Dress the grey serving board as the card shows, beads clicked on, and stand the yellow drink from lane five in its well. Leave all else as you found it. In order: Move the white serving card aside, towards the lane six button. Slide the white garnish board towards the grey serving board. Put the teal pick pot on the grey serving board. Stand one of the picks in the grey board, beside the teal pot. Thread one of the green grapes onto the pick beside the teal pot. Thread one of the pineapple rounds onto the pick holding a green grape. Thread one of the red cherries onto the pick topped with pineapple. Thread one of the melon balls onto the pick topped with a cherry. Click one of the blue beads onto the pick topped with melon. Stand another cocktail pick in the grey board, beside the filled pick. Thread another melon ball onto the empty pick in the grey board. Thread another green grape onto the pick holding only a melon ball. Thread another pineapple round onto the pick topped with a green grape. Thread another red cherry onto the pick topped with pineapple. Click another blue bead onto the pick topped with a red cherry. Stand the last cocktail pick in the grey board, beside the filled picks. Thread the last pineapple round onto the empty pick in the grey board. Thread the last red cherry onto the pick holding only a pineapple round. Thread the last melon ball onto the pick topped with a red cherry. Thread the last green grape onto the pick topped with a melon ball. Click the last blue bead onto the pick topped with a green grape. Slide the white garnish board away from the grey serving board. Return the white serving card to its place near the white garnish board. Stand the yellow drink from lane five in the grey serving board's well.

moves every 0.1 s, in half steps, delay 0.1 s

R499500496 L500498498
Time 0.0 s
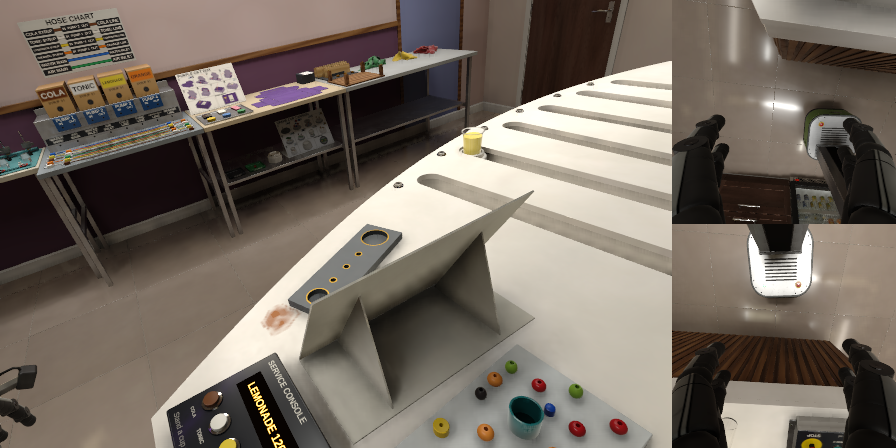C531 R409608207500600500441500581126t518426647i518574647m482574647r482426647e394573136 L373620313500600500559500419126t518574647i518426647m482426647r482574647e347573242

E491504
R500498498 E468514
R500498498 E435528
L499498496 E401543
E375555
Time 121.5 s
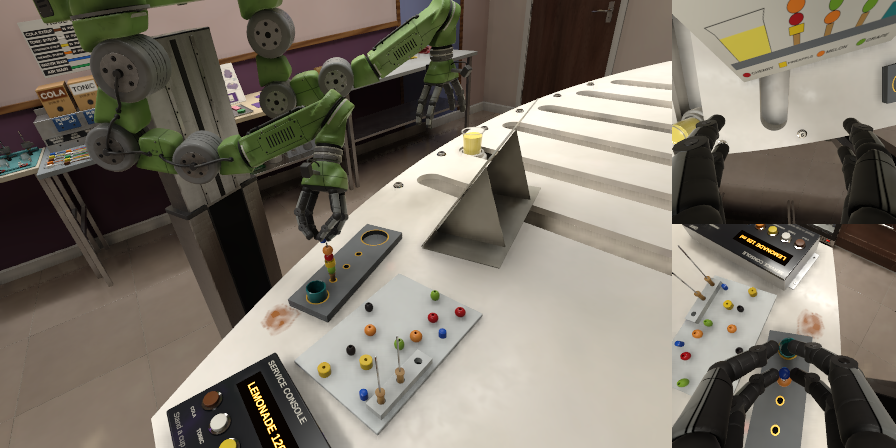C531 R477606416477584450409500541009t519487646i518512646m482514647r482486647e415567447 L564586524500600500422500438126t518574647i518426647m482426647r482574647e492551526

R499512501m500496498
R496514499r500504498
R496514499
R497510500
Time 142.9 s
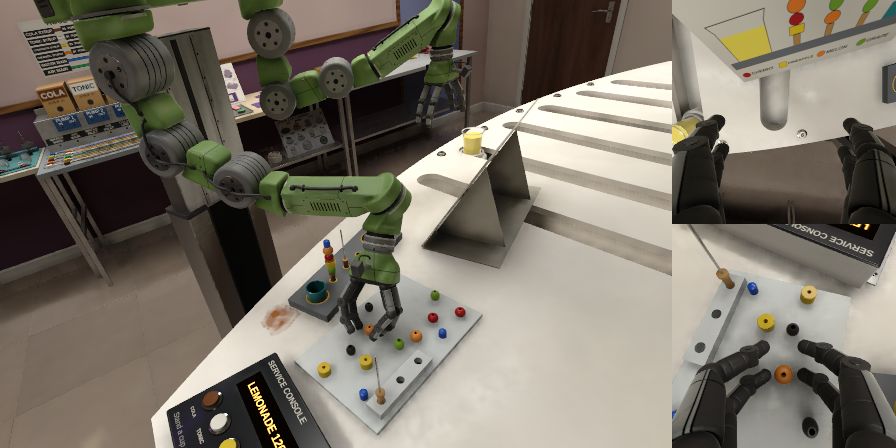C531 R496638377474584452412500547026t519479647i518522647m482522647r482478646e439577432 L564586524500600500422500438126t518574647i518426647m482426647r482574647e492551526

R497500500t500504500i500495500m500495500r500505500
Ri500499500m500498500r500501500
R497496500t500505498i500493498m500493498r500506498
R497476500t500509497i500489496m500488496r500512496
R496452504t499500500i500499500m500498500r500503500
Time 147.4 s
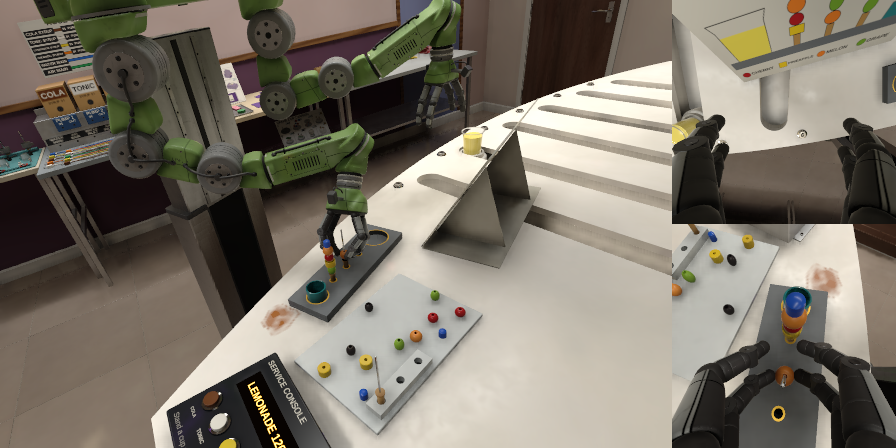C531 R486628428478584450409500541032t519476646i518524646m482519644r482481645e422576450 L564586524500600500422500438126t518574647i518426647m482426647r482574647e492551526

R497478500m500505502r500494502
R497458500
R497436500m500503502r500497502
R499412499
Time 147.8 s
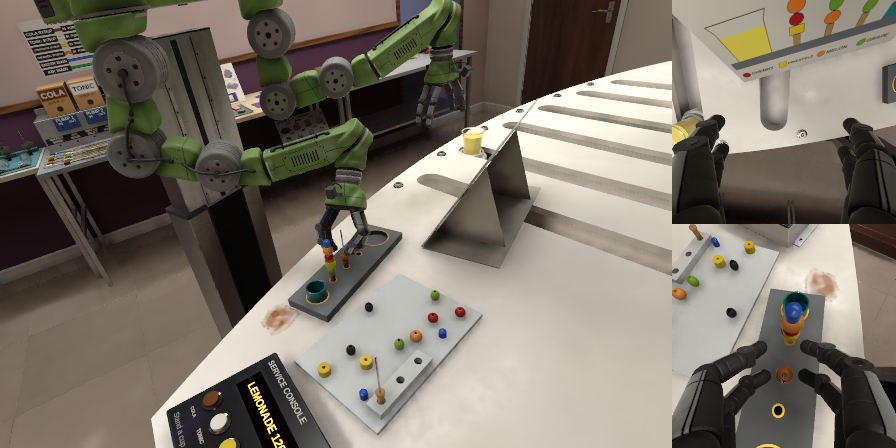C531 R485622428478584450409500541036t519474646i518526646m482525646r482475646e422571450 L564586524500600500422500438126t518574647i518426647m482426647r482574647e492551526

R500406492
R513440460
R525486425
R534520404
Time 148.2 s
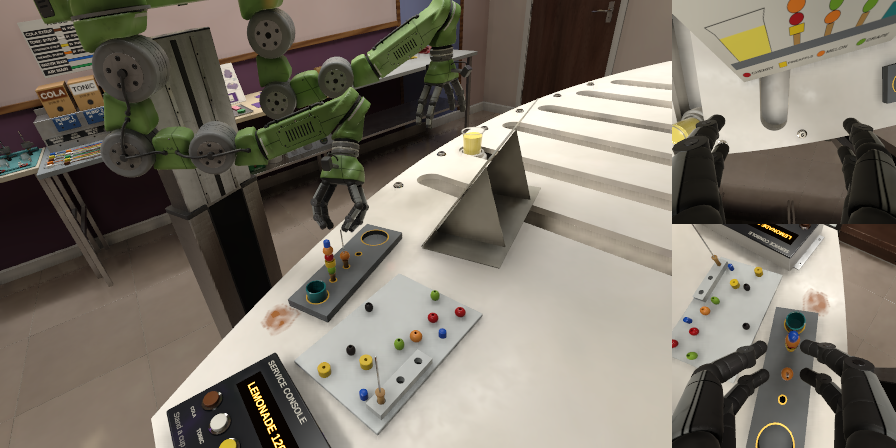C531 R487608423478584450409500541036t519474646i518526646m482526646r482474647e425564448 L564586524500600500422500438126t518574647i518426647m482426647r482574647e492551526

R537532398
R536536399500498500500
R536534402
R534534404
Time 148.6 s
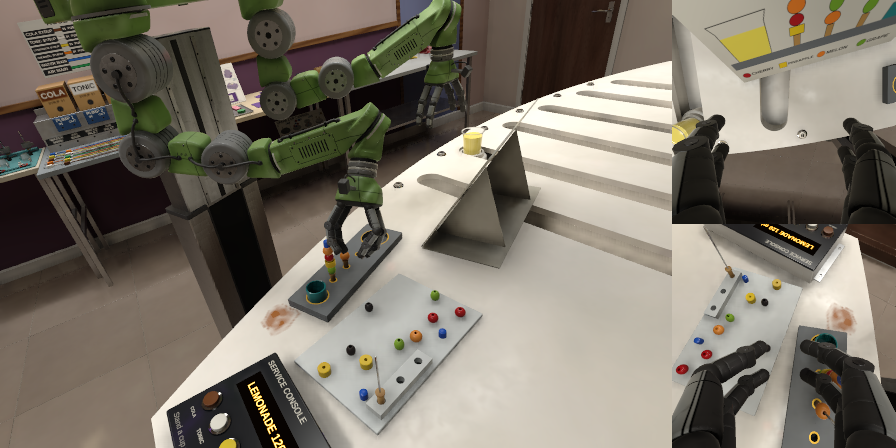C531 R495614402476584451409498541036t519474646i518526646m482526646r482474647e434570442 L564586524500600500422500438126t518574647i518426647m482426647r482574647e492551526

R533534402e541502462
R534534401498498496500
R537534401
R534536407
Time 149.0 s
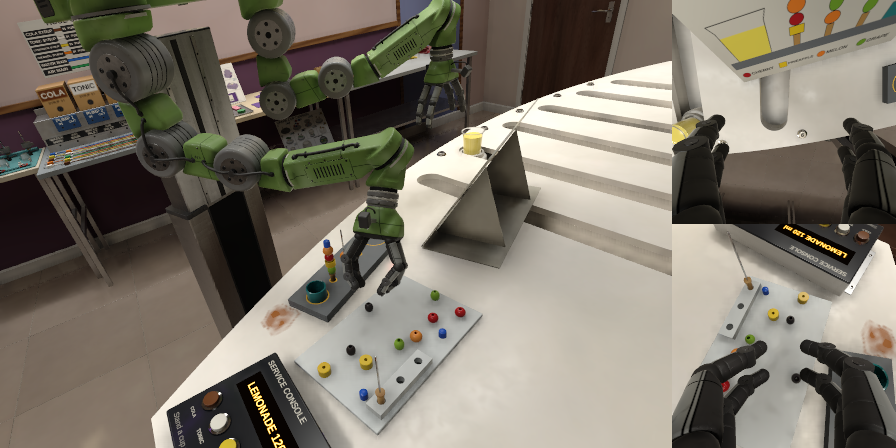C531 R503622382477584451409499541036t519474646i518526646m482526646r482474647e444569433 L564586524500600500422500438126t518574647i518426647m482426647r482574647e492551526

R531534417500496497500
R519532441
R510530466
R502520486
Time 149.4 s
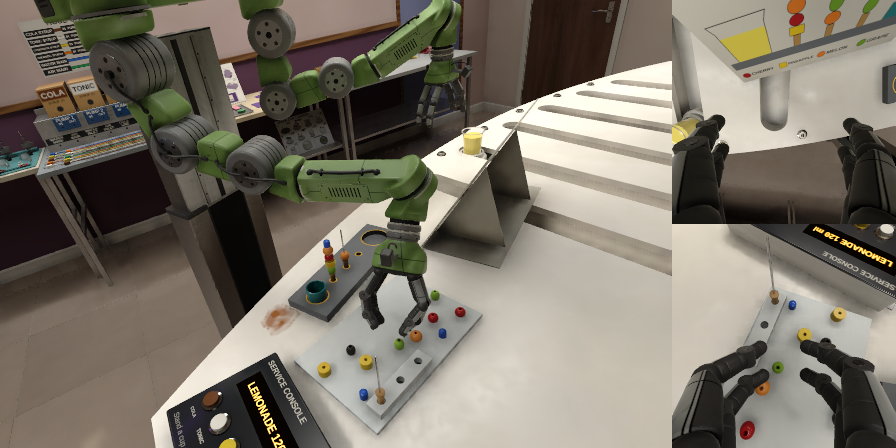C531 R508628368477584451408498540036t519474646i518526646m482526646r482474647e450568427 L564586524500600500422500438126t518574647i518426647m482426647r482574647e492551526

hold
hold
hold
R497516500t500502500i500498500m500498500r500503500
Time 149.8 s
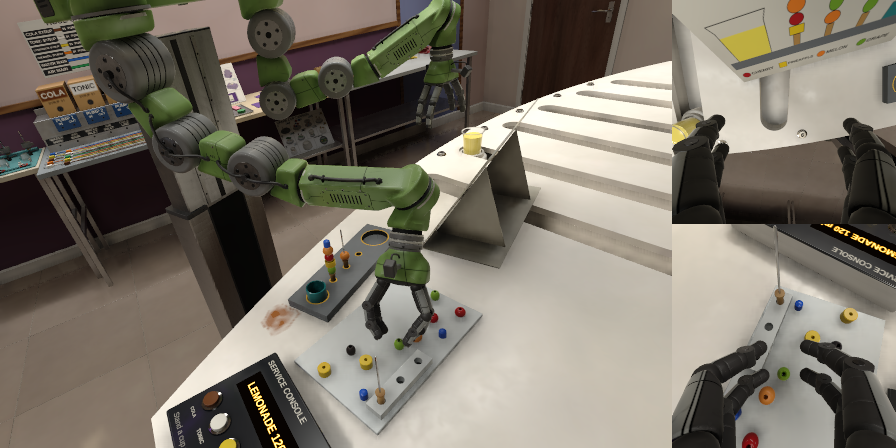C531 R509630366478584450408499539036t519474646i518526646m482526646r482474647e451568426 L564586524500600500422500438126t518574647i518426647m482426647r482574647e492551526

R497530500t500504500i500496500m500495500r500504500
R497534500r500504500
R499526501i500496499m500495499r500505499
R496516502i500499500m500499500r500501500
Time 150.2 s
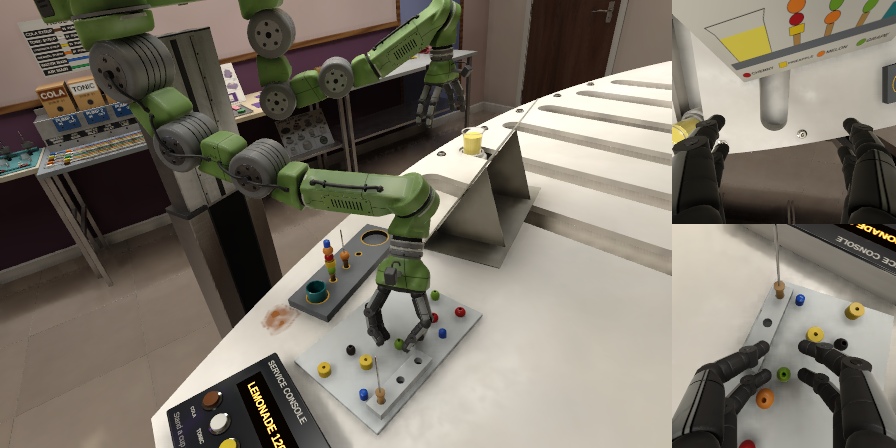C531 R509636366478584450408499539029t519478646i518523646m482522646r482478646e452570425 L564586524500600500422500438126t518574647i518426647m482426647r482574647e492551526

Rt500503499i500496499m500495499r500505499
Rt500507498i500490497m500490497r500510497
Rt500501500i500499500m500499500r500501500
Rt500500501i500501501m500501501r500499501
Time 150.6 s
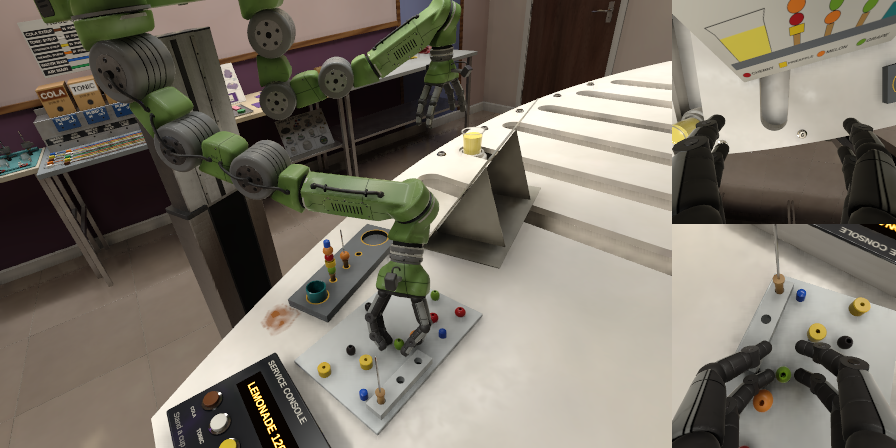C531 R509637367478584450408500539022t519481645i518519645m482518645r482483645e451570425 L564586524500600500422500438126t518574647i518426647m482426647r482574647e492551526

R497500500t500501502i500500503m500504502r500496502
Rt500503501i500498501r500498501
R497500500t500504500i500496500
R497500500499500499500t500502499i500497499m500496499r500504499
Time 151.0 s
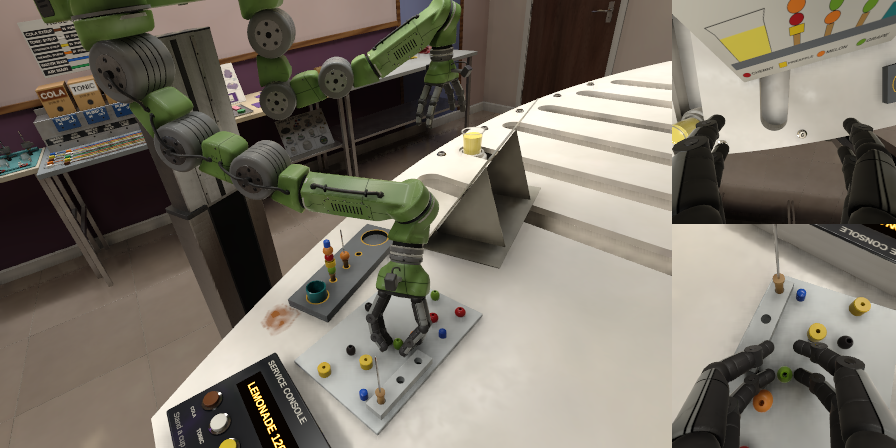C531 R509638367478584450408500539019t519483647i518518647m482519647r482481647e451570425 L564586524500600500422500438126t518574647i518426647m482426647r482574647e492551526

Rt500506498i500492497m500489497r500511497
R497494500t500501500i500498500m500495500r500505500
R497476500t500501500i500498500m500498500r500502500
R493456505t500504499i500494498m500492497r500508497
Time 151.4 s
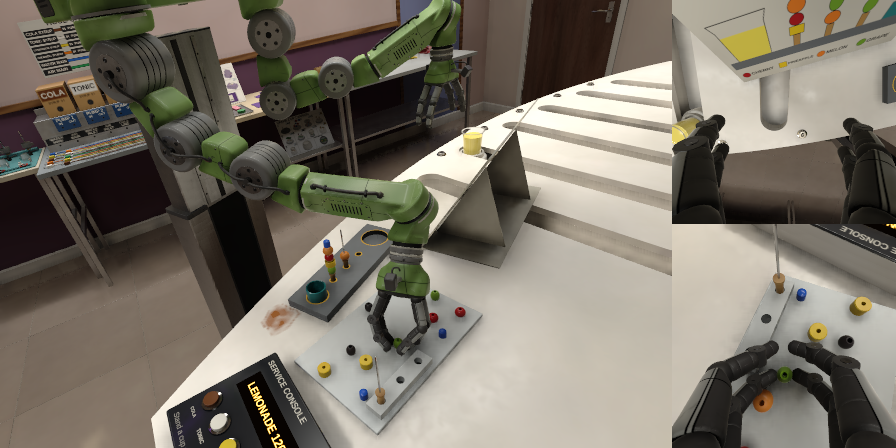C531 R509638367479584450408500539008t519488645i518512645m482516646r482484646e451570426 L564586524500600500422500438126t518574647i518426647m482426647r482574647e492551526

R483440528t500509496i500487494m500485493r500515493
R471434552i500489495m500486494r500514494
R460438572500502500500t500495502i500507503m500498501r500501501
R455444581
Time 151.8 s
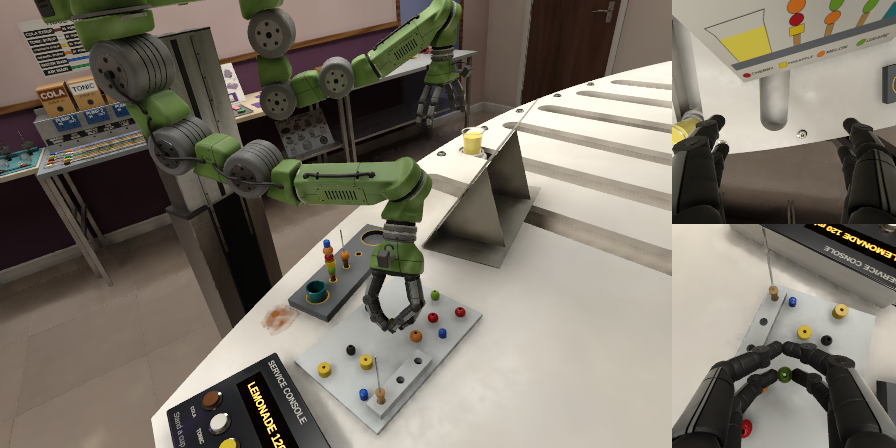C531 R506627372479584449408501539000t519492644i518505642m482515646r482485645e446570429 L564586524500600500422500438126t518574647i518426647m482426647r482574647e492551526

R454448585
R453450587m500497500
R454450585r500503500
R454452585502504504500m500496499r500504499
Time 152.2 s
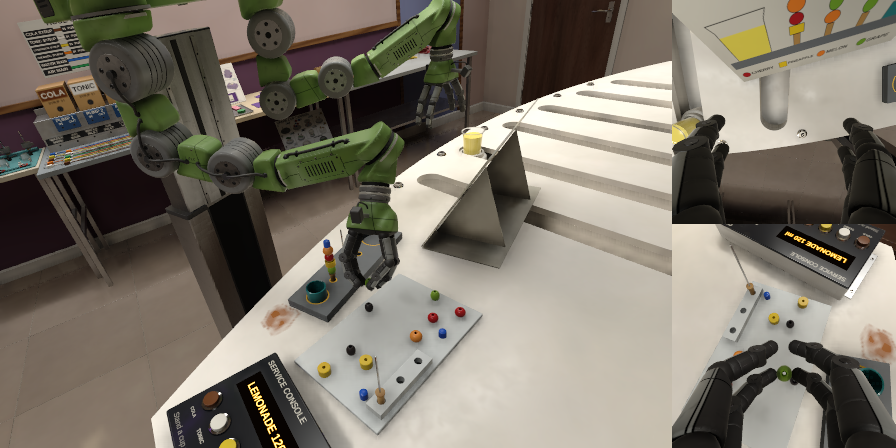C531 R498616389480584449408502539011t519486646i518513646m482516648r482484647e435571438 L564586524500600500422500438126t518574647i518426647m482426647r482574647e492551526

R454456585
R454464585r500505498
R455476581m500495498
R458488575
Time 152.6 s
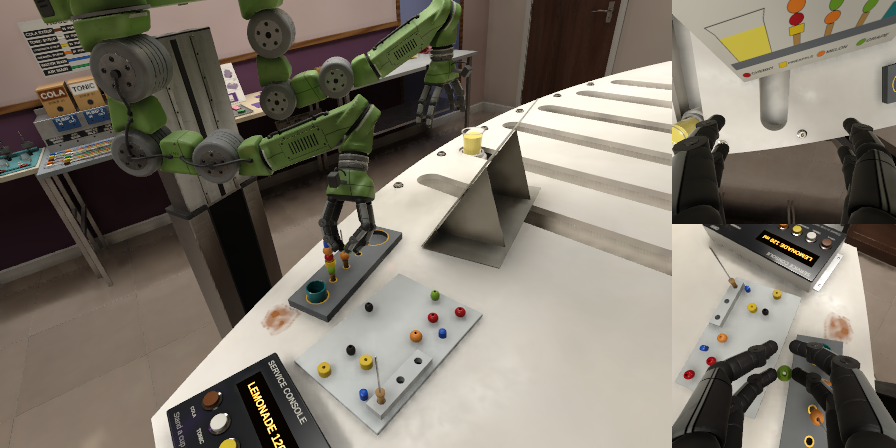C531 R488606409479584450408501540012t519486646i518514646m482516648r482484647e423565446 L564586524500600500422500438126t518574647i518426647m482426647r482574647e492551526

R466496561r500505498
R476500543m500495498
R487502523501502501500m500494498r500506498
hold
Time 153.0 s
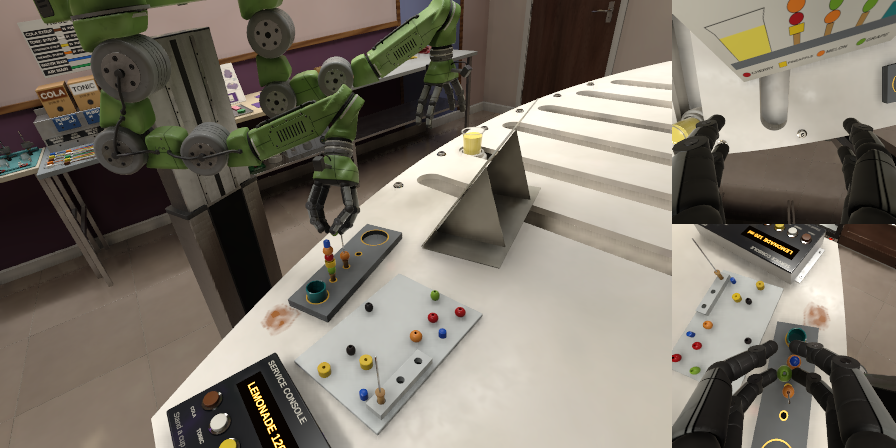C531 R482605420479584450409501540012t519486646i518514646m482516647r482484647e419563448 L564586524500600500422500438126t518574647i518426647m482426647r482574647e492551526

Rm500494497r500506498
hold
Rm500493497r500507497
R497498503
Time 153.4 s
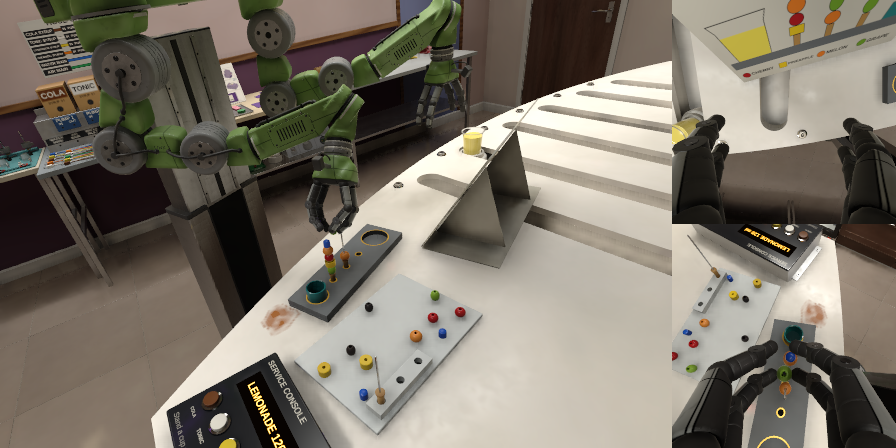C531 R482605421478584450409500541012t519486646i518514646m482515647r482484647e419563448 L564586524500600500422500438126t518574647i518426647m482426647r482574647e492551526

R504500517
R511502532r500507498
R513504536r500508498
R511504529m500492498
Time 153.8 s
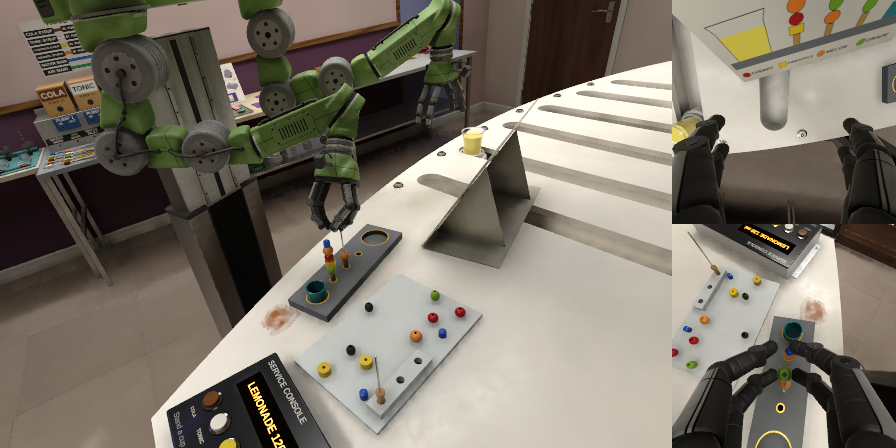C531 R484606425478584450409500541012t519486646i518514646m482515647r482485647e422562449 L564586524500600500422500438126t518574647i518426647m482426647r482574647e492551526

R505506518
R500508508
R497514500r500508497
R496522499m500491497r500509497
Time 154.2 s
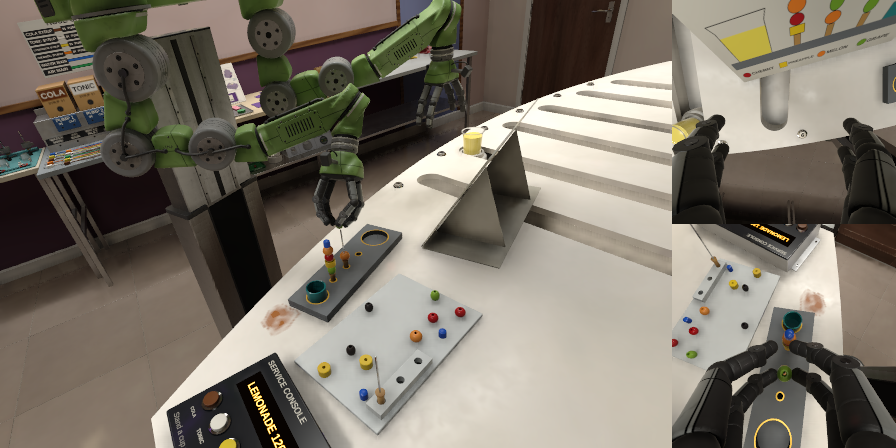C531 R485607429478584450409500541012t519486646i518514646m482515647r482485647e423563450 L564586524500600500422500438126t518574647i518426647m482426647r482574647e492551526

R497534500
R497544500
R499552499e500526500
R499556499r500509496
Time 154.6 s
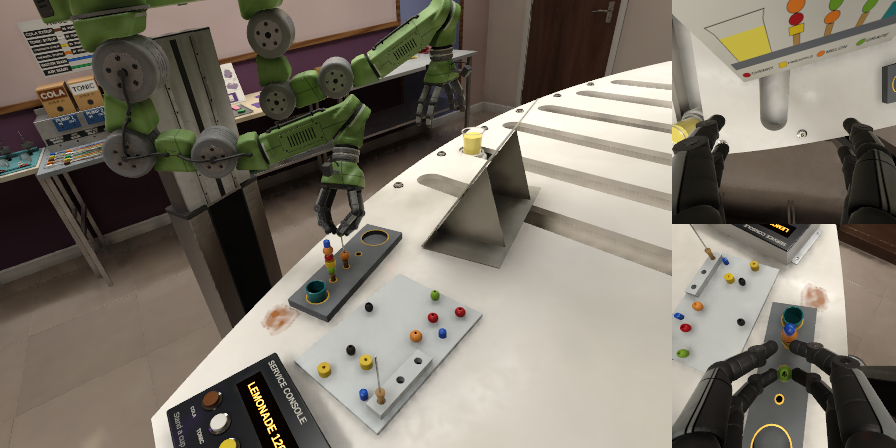C531 R485615428478584450409500541012t519486646i518514646m482515647r482485647e423568450 L564586524500600500422500438126t518574647i518426647m482426647r482574647e492551526

R497548500m500490496
R496532499r500510496
R496516499
hold
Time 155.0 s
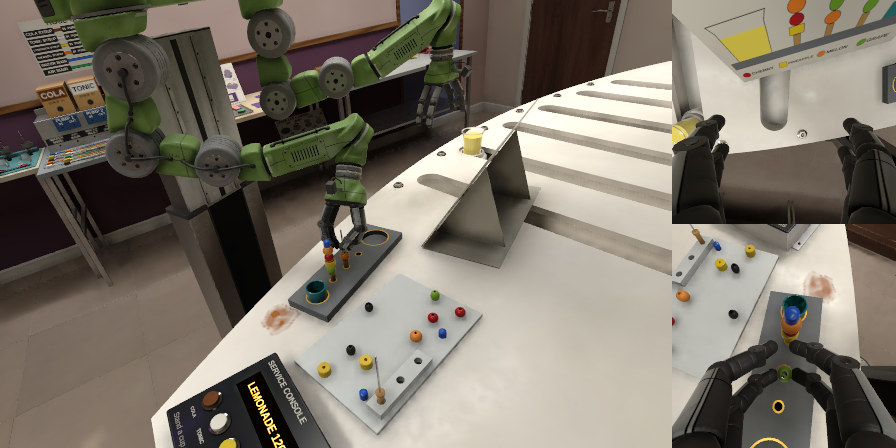C531 R485624428478584450409500541012t519486646i518514646m482515647r482485647e423573450 L564586524500600500422500438126t518574647i518426647m482426647r482574647e492551526

Rm500490496
hold
Rt500496500i500504500m500494496r500506496
R497498500t500490500i500510500m500500497r500500497
